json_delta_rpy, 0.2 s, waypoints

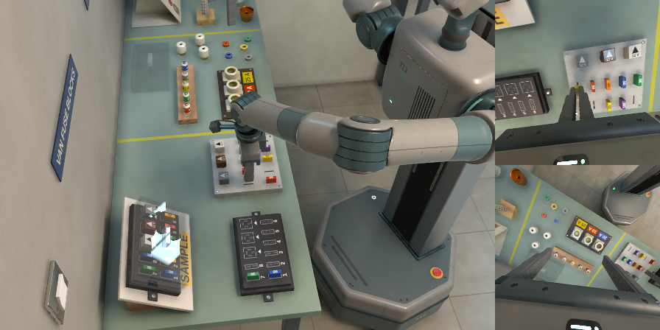R 437 -541 299, 0 0 -100, 0 100 0, 128. L 572 -100 63, 0 0 -100, -35 -94 0, 8. Camera 968 679 1174, -29 -57 -77, -89 46 -1

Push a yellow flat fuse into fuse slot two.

{"right": {"position": {"x": -0.1, "y": 0.4, "z": 0.2}, "rotation": {"roll": -0.1, "pitch": -0.1, "yaw": 0.0}}, "left": {"position": {"x": 9.4, "y": 35.0, "z": 39.1}, "rotation": {"roll": 0.0, "pitch": 0.2, "yaw": 0.1}, "grip": 0.00}}
